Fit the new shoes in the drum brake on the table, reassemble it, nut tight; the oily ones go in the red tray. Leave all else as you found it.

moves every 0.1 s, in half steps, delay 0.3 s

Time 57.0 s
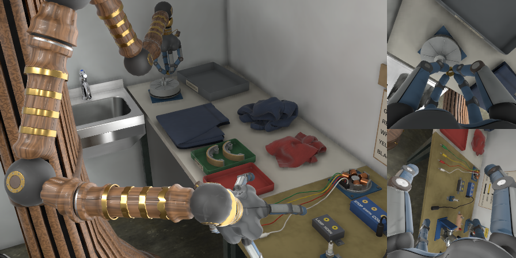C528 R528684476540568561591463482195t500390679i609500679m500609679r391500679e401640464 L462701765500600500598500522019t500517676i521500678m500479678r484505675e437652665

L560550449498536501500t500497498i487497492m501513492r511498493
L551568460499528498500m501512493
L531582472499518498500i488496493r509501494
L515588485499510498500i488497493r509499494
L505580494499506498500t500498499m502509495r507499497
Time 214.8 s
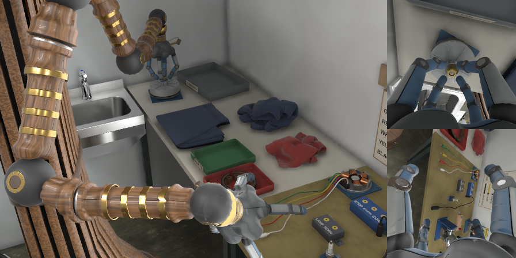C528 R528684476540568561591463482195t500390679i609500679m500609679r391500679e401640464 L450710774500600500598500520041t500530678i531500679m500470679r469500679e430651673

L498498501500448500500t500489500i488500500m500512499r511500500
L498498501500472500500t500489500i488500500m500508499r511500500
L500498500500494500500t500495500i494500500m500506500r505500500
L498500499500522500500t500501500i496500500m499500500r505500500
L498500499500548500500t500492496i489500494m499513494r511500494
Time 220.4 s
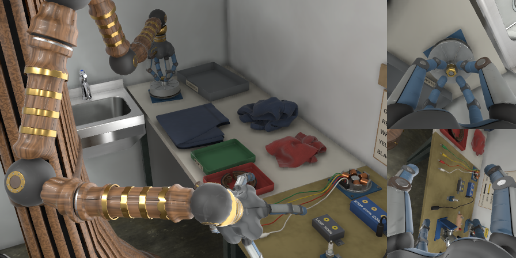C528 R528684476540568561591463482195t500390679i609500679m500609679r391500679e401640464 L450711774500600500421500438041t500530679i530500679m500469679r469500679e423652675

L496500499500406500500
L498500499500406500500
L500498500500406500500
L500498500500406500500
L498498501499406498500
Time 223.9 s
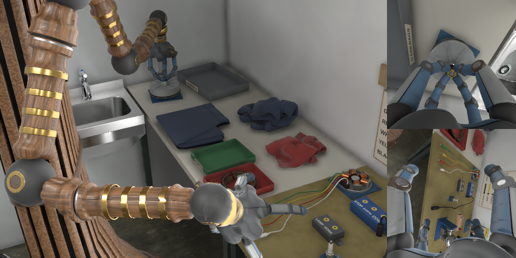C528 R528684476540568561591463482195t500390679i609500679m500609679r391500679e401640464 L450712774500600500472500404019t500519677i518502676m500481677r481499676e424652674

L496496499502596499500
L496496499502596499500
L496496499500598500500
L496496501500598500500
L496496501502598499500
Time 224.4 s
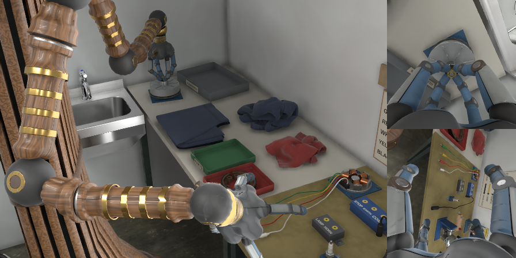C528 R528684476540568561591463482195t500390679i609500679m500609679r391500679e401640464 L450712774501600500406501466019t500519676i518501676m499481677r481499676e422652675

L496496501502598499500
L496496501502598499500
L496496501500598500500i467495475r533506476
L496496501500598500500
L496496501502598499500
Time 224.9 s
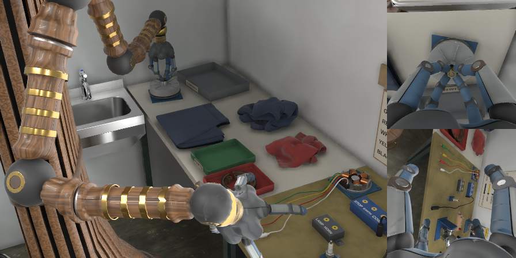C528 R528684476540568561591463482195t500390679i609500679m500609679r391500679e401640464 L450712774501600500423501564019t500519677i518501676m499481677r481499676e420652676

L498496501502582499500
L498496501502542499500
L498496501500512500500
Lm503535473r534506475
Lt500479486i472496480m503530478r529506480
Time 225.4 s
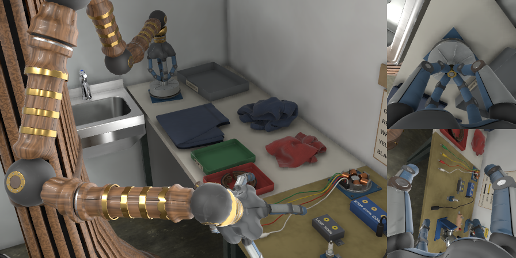C528 R528684476540568561591463482195t500390679i609500679m500609679r391500679e401640464 L450712774500600500478500598019t500519677i518501676m498481676r481499676e418652676

Lt500488493i483497490m502518489r517504490
Lt500498499i497499499m500504499r503501499
Lt500501500i501500500m499500500r499500500
L498496501t500501500m499499500r499500500
L498496501500496500500t500501499i501500499m500499499r499500499
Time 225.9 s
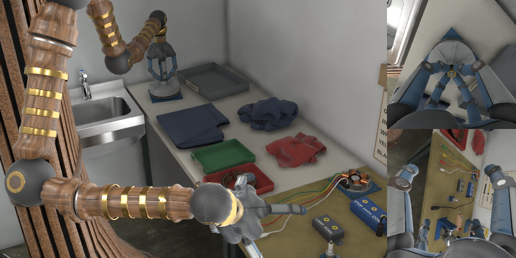C528 R528684476540568561591463482195t500390679i609500679m500609679r391500679e401640464 L450711774500600499479501598021t500521677i519501677m499480677r480499677e418652676

L498496501500488500500t500502499i502500499m500499499r499501499
L498496501500468500500t500506500i507499500m500494500r494501500
L498498499500438500500t500507502i509499502m501491501r491501502
L498498499500414500500t500506502
L499500498500406500500r496500502e501500498
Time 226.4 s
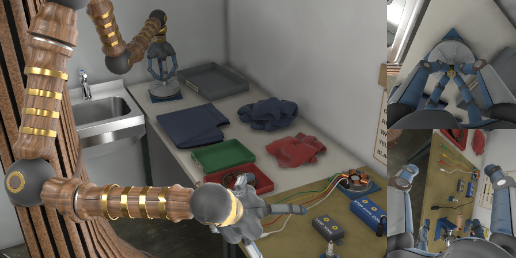C528 R528684476540568561591463482195t500390679i609500679m500609679r391500679e401640464 L450711775500600500467500594028t500524677i522501676m499477677r477499677e419652676

L499500498500406500500i502500501m501499501
L498500499500406500500t500501500
L498500499500406500500
L498500501498406501500i501500500
L500498500498406501500
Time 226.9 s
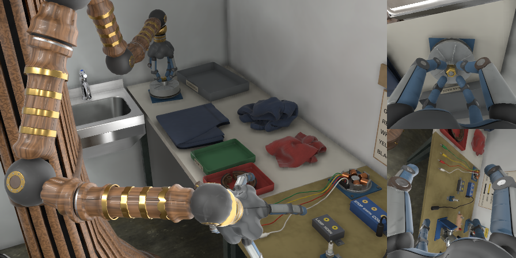C528 R528684476540568561591463482195t500390679i609500679m500609679r391500679e401640464 L450711774500600500404500527041t500530678i530500679m500469679r469500679e420652675

L498498501500406500500
L498498499500406500500
L498498499500406500500
L498498501500406500500
L500500500500406500500
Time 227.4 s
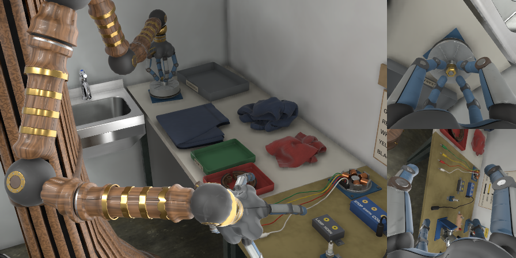C528 R528684476540568561591463482195t500390679i609500679m500609679r391500679e401640464 L450711774500600500419500441041t500530678i531500679m500470679r469500679e422652675

L499500498500406500500
L498498499500406500500
L498498501500406500500
L498500501500406500500
L498500501500406500500
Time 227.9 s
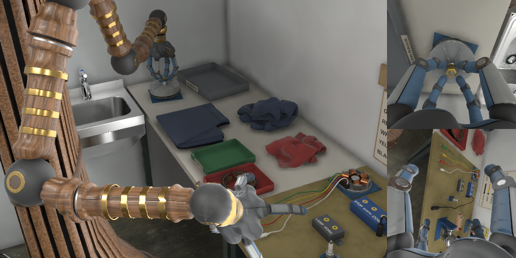C528 R528684476540568561591463482195t500390679i609500679m500609679r391500679e401640464 L450711774500600500488500401041t500530678i531500679m500470679r469500679e425652674

L498498501500406500500
L498498499500406500500
L498498499500404500500
L500498500500404500500e504500499
L500498500500402500500
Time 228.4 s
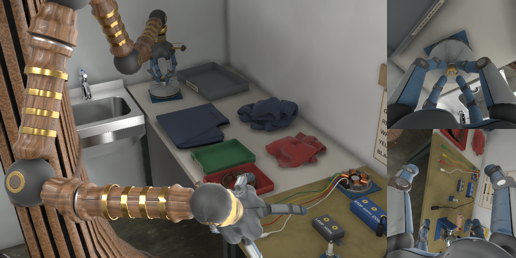C528 R528684476540568561591463482195t500390679i609500679m500609679r391500679e401640464 L450711774500600500577500436041t500530678i531500679m500470679r469500679e428651674

L498500499500402500500
L498500499500402500500
L498500499500402500500
L498498501500406500500t500498500i498500500m500503500r503500500
L498498501500428500500t500493500i492500500m500509500r509500500
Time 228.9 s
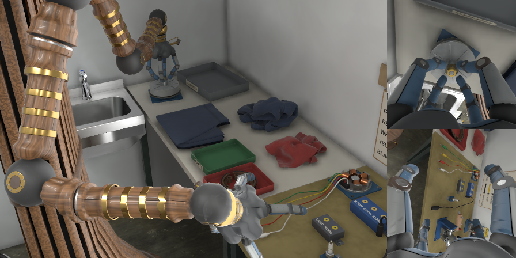C528 R528684476540568561591463482195t500390679i609500679m500609679r391500679e401640464 L450711774500600500599500516041t500530678i531500679m500470679r469500679e430651673

L498500499500454500500t500489500i489500500m500512500r513500500
Lt500492500i492500500m500505499r505500499
L500498500500502500500t500493497i489500495m500512494r512500494
L498498501500530500500t500485490i477500485m500524485r524500484
L498500501500556500500t500477484i467500476m500535476r535501476
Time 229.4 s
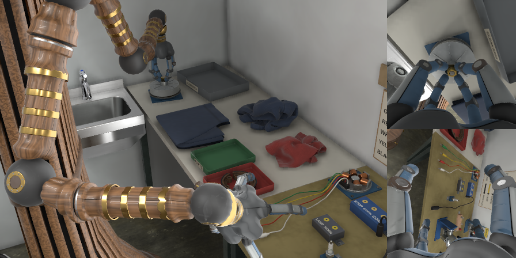C528 R528684476540568561591463482195t500390679i609500679m500609679r391500679e401640464 L450711774500600500575500567024t500522679i522500679m500478679r478500680e433651673

L498498501502576499500t500475483i466499475m500536474r537501474
L498496499502590499500t500475483i465499474m500537473r537502473
L498496499500598500500i465498474
L498498501500598500500t500475483
L498498499499598498500i465497474
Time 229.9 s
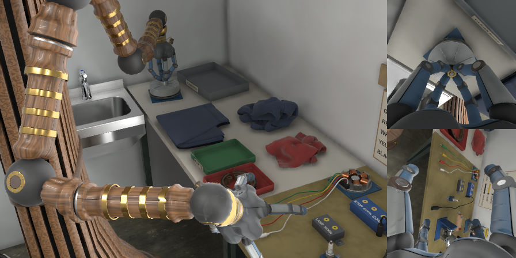C528 R528684476540568561591463482195t500390679i609500679m500609679r391500679e401640464 L450711774500600500599500517018t500520677i519502676m500482677r481499677e430651673

L498496499499598498500
L498498499500598500500
L498498499502598499500
L498498499499598498500i465496474r536504473
L498498499499598498500
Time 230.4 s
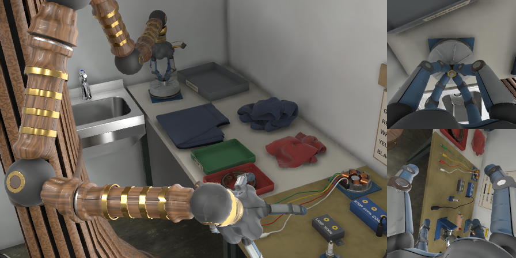C528 R528684476540568561591463482195t500390679i609500679m500609679r391500679e401640464 L450712775500600500571500430018t500520677i519502676m500482677r481499677e428651674

L498498499500598500500
L498498499500598500500
L496498499500598500500
L496498499499598498500
L496498499499598498500
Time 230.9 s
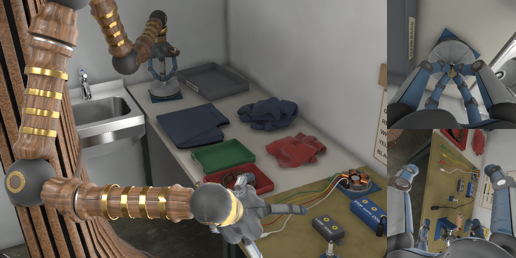C528 R528684476540568561591463482195t500390679i609500679m500609679r391500679e401640464 L450712775500600500476500403018t500520677i519501676m500482677r481499677e425652674

L496498499500598500500
L496498499500598500500t500474482r536504474
L496498499500598500500
L496498499500598500500
L496498499500598500500
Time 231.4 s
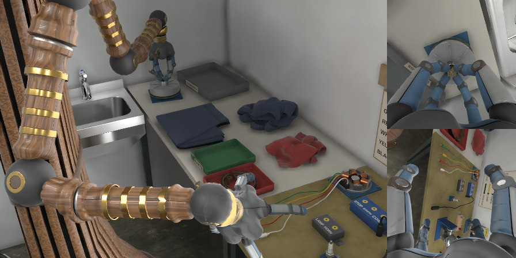C528 R528684476540568561591463482195t500390679i609500679m500609679r391500679e401640464 L451712774500600500407500463018t500520677i519501676m500482677r481499677e423652675

L496498499500598500500
L496498501500598500500e486498508
L496498501500598500500
L496498501500598500500i465496473m502536473r536505474
L496498501500598500500
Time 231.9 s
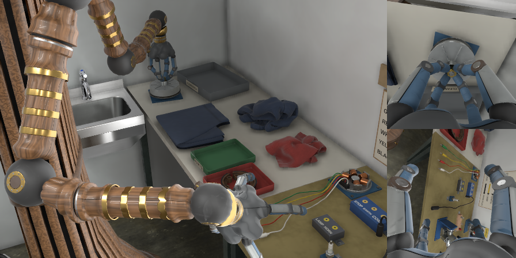C528 R528684476540568561591463482195t500390679i609500679m500609679r391500679e401640464 L450712774500600500415500553018t500520677i519501676m499482677r481499677e420652675

L496498501500598500500
L496498501501572502500
L496498501501532502500
hold
hold
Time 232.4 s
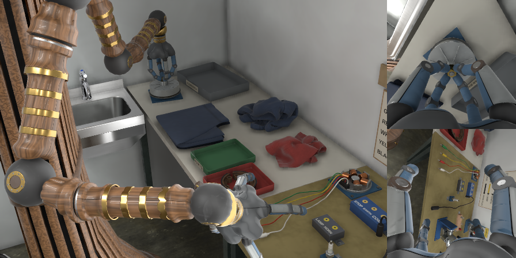C528 R528684476540568561591463482195t500390679i609500679m500609679r391500679e401640464 L450712774500600500476500597018t500520677i519501676m499482677r481500677e418652676

hold
Lt500481488i474497483m502526483r526503484
Lt500494497i492499496m500508496r508501496
Lt500501500i501500500m500499500r499500500
L498496501t500501500i501500500m500499500
L498496501500490500500t500502500i502500500m500499500r499501500
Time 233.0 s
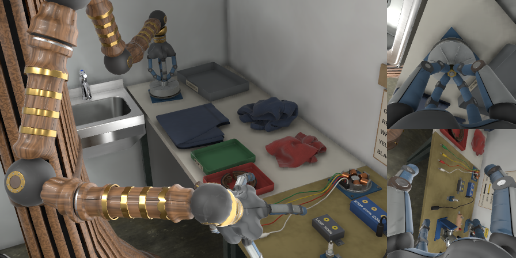C528 R528684476540568561591463482195t500390679i609500679m500609679r391500679e401640464 L450712774500600500479500598019t500520677i519501677m499481677r481499677e417652676

L498498501500474500500t500502499i502500499m500499499r499501499
L498498501500446500500t500506500i506500500m500493500r493501500
L498498501500420500500t500506501i507499501m500491500r491501500
L498498501500408500500t500505501i507499502m501491501r491501501
L498498499500406500500t500503501m501495501r495500501
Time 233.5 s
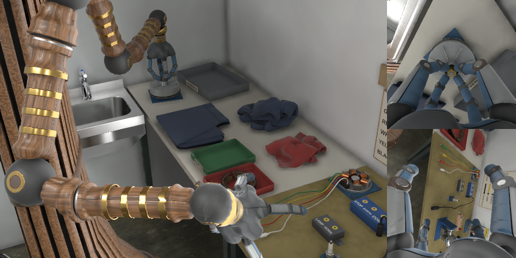C528 R528684476540568561591463482195t500390679i609500679m500609679r391500679e401640464 L450711774500600500458500591027t500524677i523501677m499477677r477499677e418652676

L499498498500406500500i503500501r499500501
L499500498498406501500
L498500499498406501500
L498498501500406500500
L498498501500406500500t500501500
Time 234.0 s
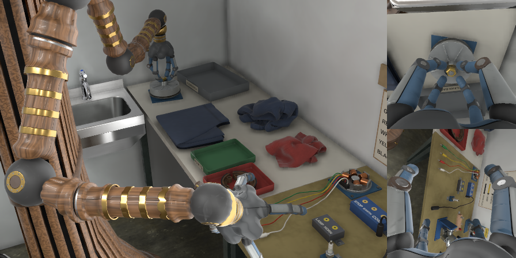C528 R528684476540568561591463482195t500390679i609500679m500609679r391500679e401640464 L450711774500600500403500524041t500530678i530500678m500469678r469500679e420652675

L498500499500406500500
L499500498500406500500i501500500
L498498501498406501500
L498498501498406501500
L500500500500406500500
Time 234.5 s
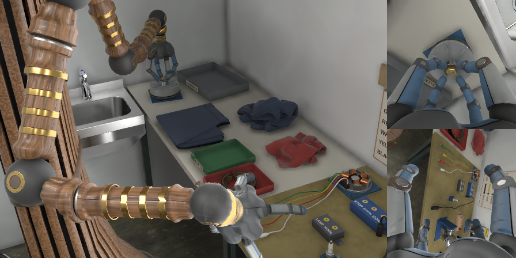C528 R528684476540568561591463482195t500390679i609500679m500609679r391500679e401640464 L450711774500600500427500431042t500531678i530500679m500469678r469500679e423652674

L498500501500406500500
L498498501500406500500
L498498499500406500500
L498498499500406500500e502500499
L498498501500406500500
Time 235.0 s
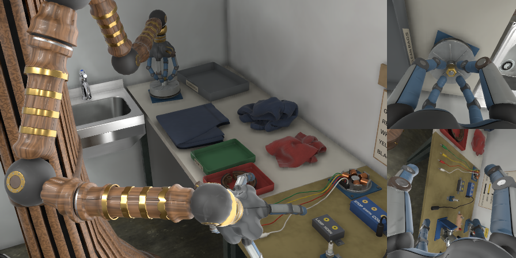C528 R528684476540568561591463482195t500390679i609500679m500609679r391500679e401640464 L450711774500600500500500400042t500531678i531500679m500469678r470500679e426651674

L498498501500404500500
L500498500500404500500
L498500499500404500500
L498500499500402500500
L498498501500402500500
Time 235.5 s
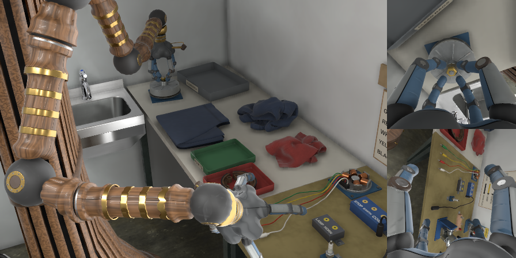C528 R528684476540568561591463482195t500390679i609500679m500609679r391500679e401640464 L450711775500600500585500447042t500531678i531500679m500469678r470500679e428651674

L500498500500402500500
L498500499500402500500
L498500499500402500500i499500500
L498498499500420500500t500494500i494500500m500506500r506500500
L500498500500448500500t500489500i489500500m500511500r511500500
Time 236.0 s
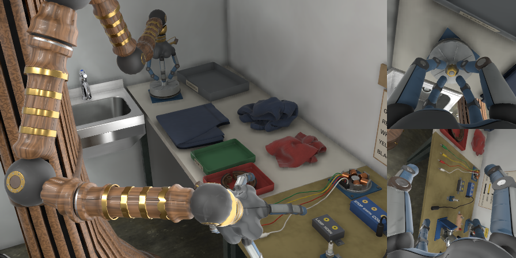C528 R528684476540568561591463482195t500390679i609500679m500609679r391500679e401640464 L450711774500600500596500529042t500531678i531500679m500469678r470500679e431651673

L498498501500474500500t500489500i488500500m500511500r512500500
L498500501500494500500t500499500i497500499m500503499r503500499
L498500499500522500500t500492495i486500492m500513493r513500492
L498500499500548500500t500481488i474500482m500527482r527500482
L498500501500572500500t500472481i463500472m500538472r537500472
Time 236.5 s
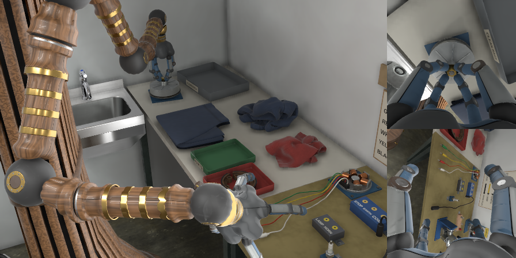C528 R528684476540568561591463482195t500390679i609500679m500609679r391500679e401640464 L450711774501600500575500567025t500522679i521500679m500478679r479500679e433650673

L498498501500590500500
L498496499502596499500i465498474m500535474r536502474
L498496499502598499500r535504475
L498496501500598500500t500475484i464496474
L498496501500598500500m498535475
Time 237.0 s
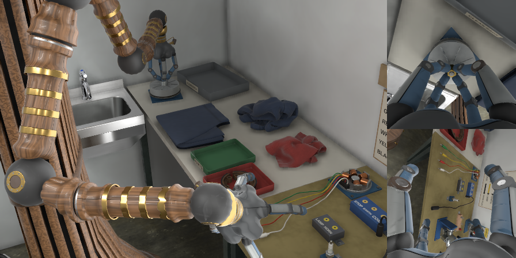C528 R528684476540568561591463482195t500390679i609500679m500609679r391500679e401640464 L450712774500600500600500493019t500520677i519502676m501481676r482497676e430651673

L498496499500598500500
L498496499499598498500r535505475
L498496499499596498500
L498496499500594500500t500475483i464495473r534506474
L498496499500594500500
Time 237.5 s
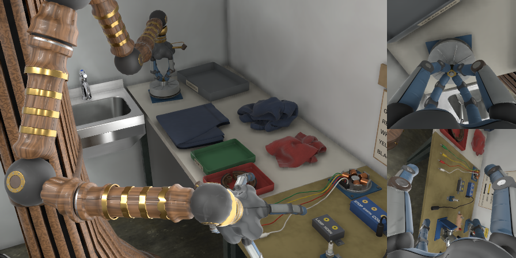C528 R528684476540568561591463482195t500390679i609500679m500609679r391500679e401640464 L450712774500600500553499415019t500520677i519502676m501481676r482498676e427651674

L498496499500594500500
L498496499502594499500
L496496499502594499500i464495473m499535474r534507475
L496496499500594500500e485500506
L498496499500594500500
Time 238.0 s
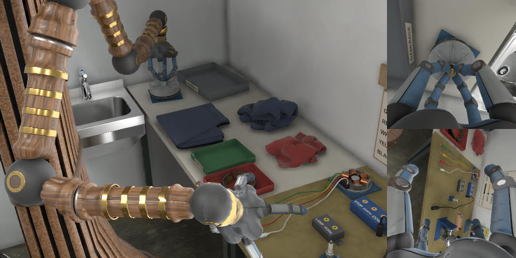C528 R528684476540568561591463482195t500390679i609500679m500609679r391500679e401640464 L450712774500600500475500403019t500520677i519502676m500481676r482498676e425652674

L496496499500594500500
L496496499500594500500
L496498499500594500500
L496498499500594500500i464494473m500535474r534508475
L496500499500594500500
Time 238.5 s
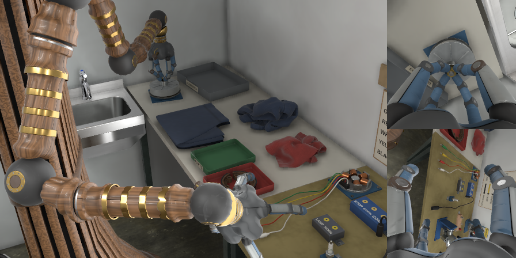C528 R528684476540568561591463482195t500390679i609500679m500609679r391500679e401640464 L450712774500600500408500460019t500520677i518501676m500481676r482498676e422652675

L496502499500594500500
L496502499500594500500
L496504501500592500500
L496504501500590500500m503535475
L498506501500580500500
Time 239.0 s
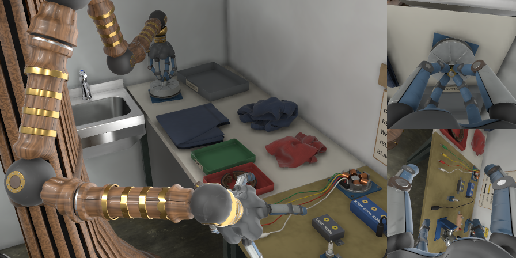C528 R528684476540568561591463482195t500390679i609500679m500609679r391500679e401640464 L450712774500600500416500555019t500520677i518500676m498481676r481500676e420652675

L498504501500566500500t500480488i472498481m504528482r527503482
L496504501500542500500t500493496i490502495m504510495r510499495
L496500501500518500500t500501500i501504500m503499500r499496500
L496498501500502500500t500502500i502504500m504498500r498496500
L498496501500492500500t500502500i502504500m504498500r498496500
